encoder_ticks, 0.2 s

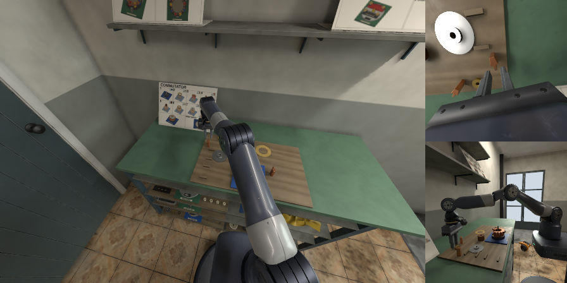R joints -30 70 25 0 85 21, 635 334 83, -1 0 -100, -16 99 0, 22. Torso joints 513. Base. Camera 20 172 690, 68 15 -72, 22 -98 0
1705,2850,2331,2048,3016,2288,22,513,0,0,2048

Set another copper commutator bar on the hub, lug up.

1706,2858,2345,2048,2991,2284,22,513,0,0,2048
